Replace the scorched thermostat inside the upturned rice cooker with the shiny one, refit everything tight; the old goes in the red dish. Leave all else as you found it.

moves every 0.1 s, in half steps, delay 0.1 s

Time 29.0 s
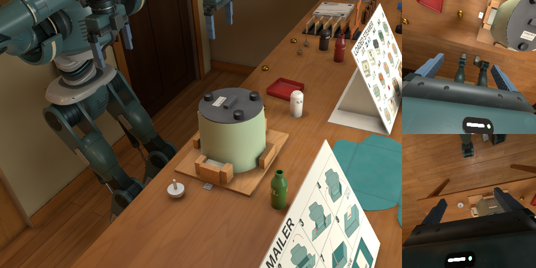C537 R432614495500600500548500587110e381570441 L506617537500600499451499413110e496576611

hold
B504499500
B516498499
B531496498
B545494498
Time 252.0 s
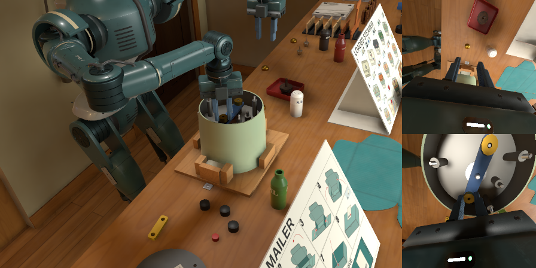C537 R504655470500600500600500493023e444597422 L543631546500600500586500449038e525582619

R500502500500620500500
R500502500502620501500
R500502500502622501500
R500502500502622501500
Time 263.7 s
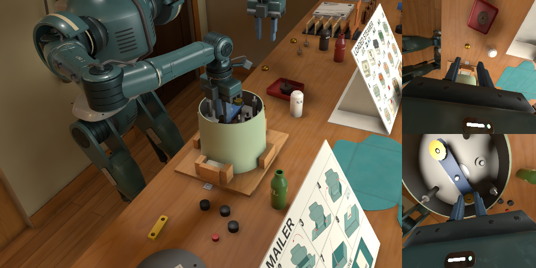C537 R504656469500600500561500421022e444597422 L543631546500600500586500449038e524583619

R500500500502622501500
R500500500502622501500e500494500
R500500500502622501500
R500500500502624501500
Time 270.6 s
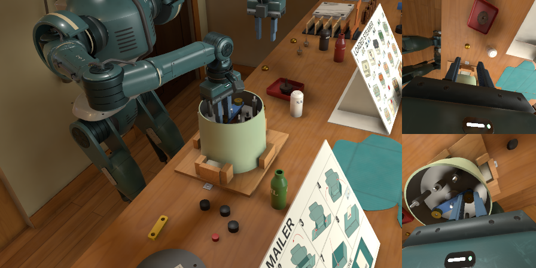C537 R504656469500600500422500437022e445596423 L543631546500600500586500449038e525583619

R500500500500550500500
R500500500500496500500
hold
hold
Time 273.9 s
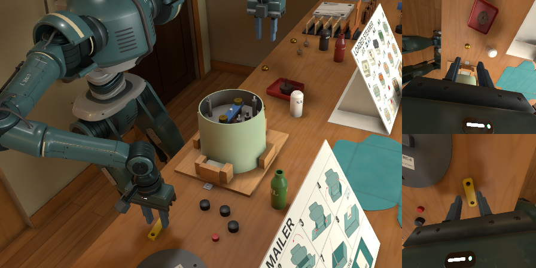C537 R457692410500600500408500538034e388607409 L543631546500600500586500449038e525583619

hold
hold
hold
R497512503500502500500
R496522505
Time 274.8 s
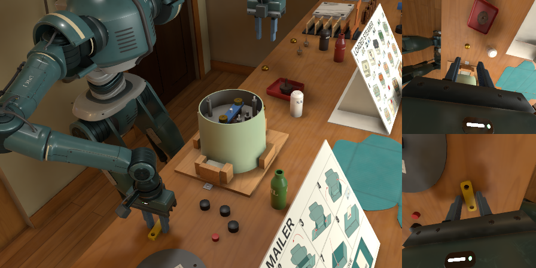C537 R457696411499600500408500540034e389608409 L543631546500600500586500449038e525583619

hold
hold
R500500500500500500466
hold
hold
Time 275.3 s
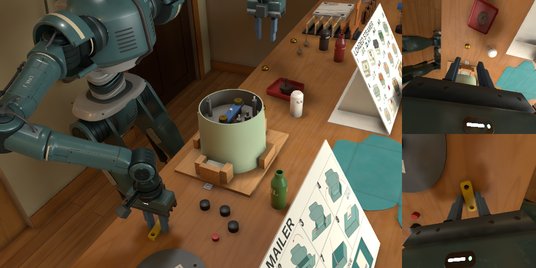C537 R457696411499600500408500540025e389608409 L543631546500600500586500449038e525583619

hold
hold
hold
R500480500500496500500
R501444503500486500500
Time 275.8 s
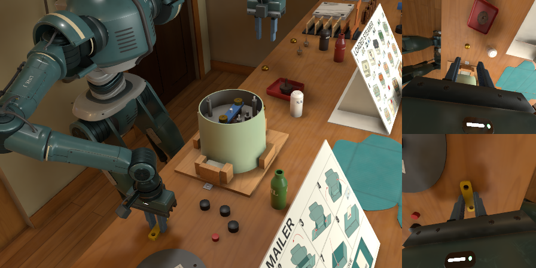C537 R457696411499600500408499540021e389608409 L543631546500600500586500449038e525583619

R509408511500474500500
R518384523500460500500
R532376538500452500500
R546380553500448500500e534470492
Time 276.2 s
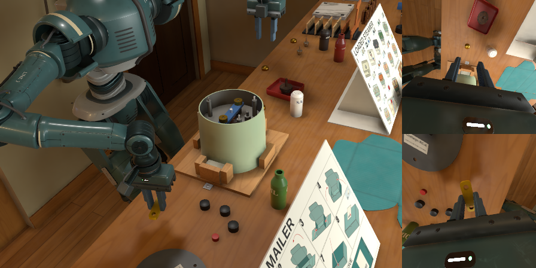C537 R461672415500600499401500514021e387603409 L543631546500600500586500449038e525583619

R559396568502448501500e561472493
R571408578502448501500e580470495
R577424587500450500500
R581436592500450500500
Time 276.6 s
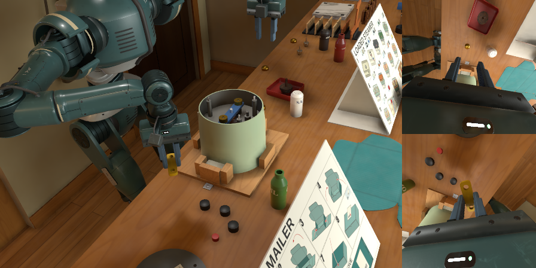C537 R475652431500600500403500476021e403596408 L543632546500600500586500449038e525583619

R584448597500450500500
R587460601500448500500
R590470602500450500500
R592478602502450501500
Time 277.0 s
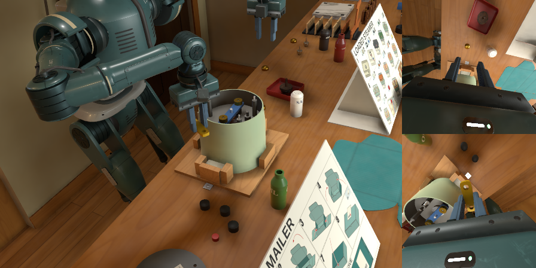C537 R493643452499600499418499442021e428592414 L543631546500600500586500449038e525583619

R590490602501450498500
R590504602501450498500e606494569
R578520589501456498500
R553534562501468498500
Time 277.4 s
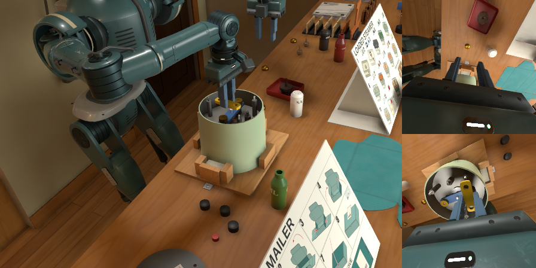C537 R511643473499600500443499418021e451591428 L543631546500600500586500449038e525582619

R530540531501480498500
R512534508
R502522501
hold
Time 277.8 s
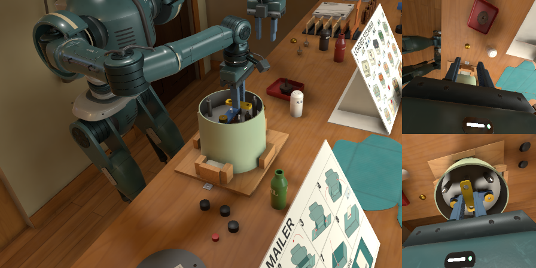C537 R515650477500600500451500413021e455594431 L543631546500600500586500449038e525583619

hold
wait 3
R501502498
R501508498
R501512498
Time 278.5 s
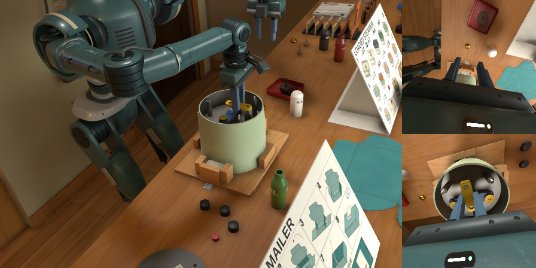C537 R515650477500600500451500413021e455595431 L543631546500600500586500449038e525583619

R501512498
R503510499
R502512501
R500512500
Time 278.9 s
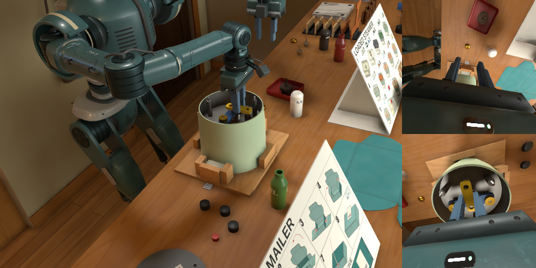C537 R515653476500600500451500413021e455596431 L543631546500600500586500449038e525583619

R500512500
R500512500
R500512500
R500508500
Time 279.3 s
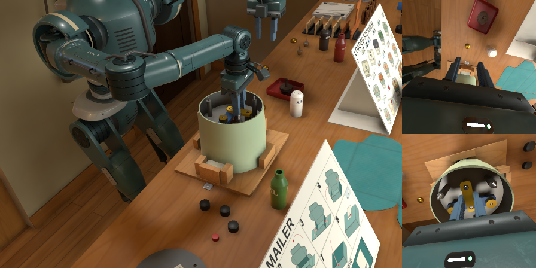C537 R515656476500600500451500413021e455597431 L543631546500600500586500449038e525583619

hold
hold
R500502500500500500513
hold
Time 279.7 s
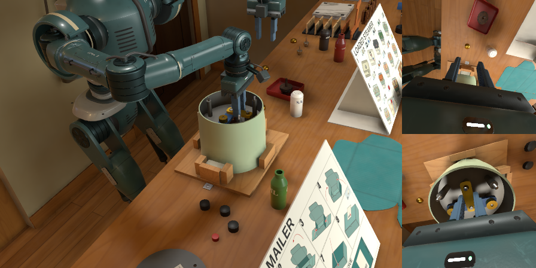C537 R515656476500600500451500413025e455598431 L543631546500600500586500449038e525583619

hold
hold
R500492500
R500464500
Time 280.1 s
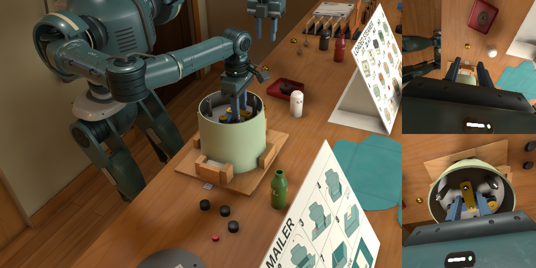C537 R515656476500600500451500413034e455597431 L543631546500600500586500449038e525583619

R497438495500502500500
R492436474500508500500
R484452446500514500500
R475474410500522500500
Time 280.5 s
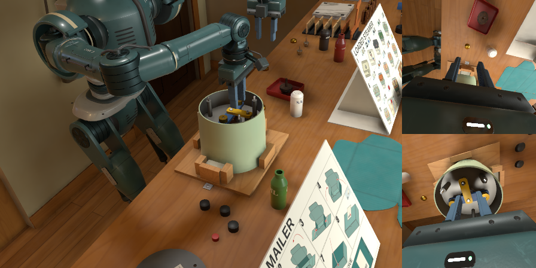C537 R514644471500600500446500416034e451592428 L543631546500600500586500449038e525583619

R466492381502528501500
R463508370502532501500
R462520367499532502500
R464534368497532501500
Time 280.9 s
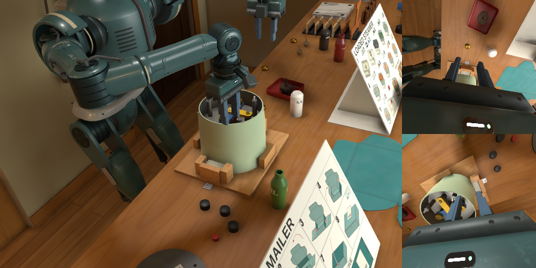C537 R506645445500600500429500430034e436593417 L543631546500600500586500449038e525583619

R465544372500530500500
R466556379500530500500e447522476
R466568386500532500500e456524481
R472582396498532499500e464528488
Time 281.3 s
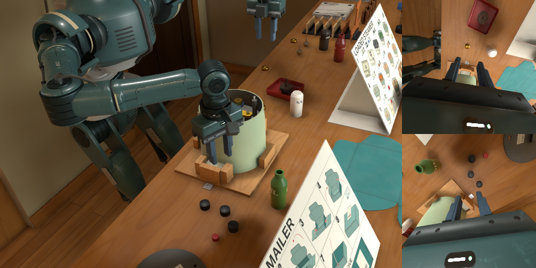C537 R499656419500600501415500448034e424598412 L543631546500600500586500449038e525582619

R473598405498532499500e479538493
R481608424500530500500e492542499
R485614444500528500500
R491602465498524499500
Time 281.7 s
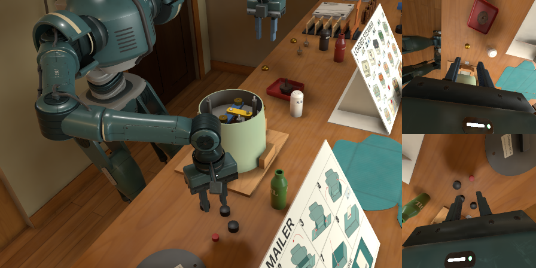C537 R494676403500600501406500465034e421604411 L543631546500600500586500449038e525582619

R497576484498518499500
R499548496498512499500
R500528500500506500500
R502512501
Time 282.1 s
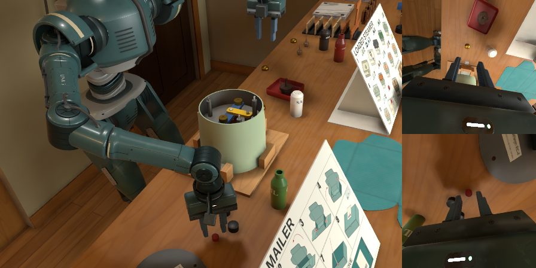C537 R493691400500600500403500477034e423612413 L543631546500600500586500449038e525583619

R502504501
hold
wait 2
R500512500500502500496
R500524500
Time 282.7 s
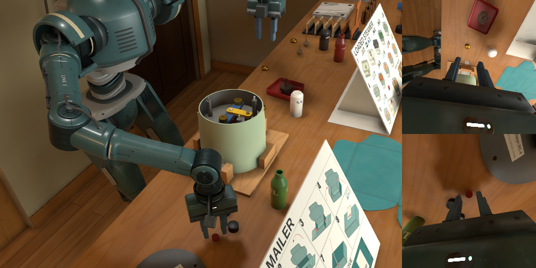C537 R494692400500600500403500478031e423613413 L543631546500600500586500449038e525583619

R499528502
R502518501
hold
R500502500
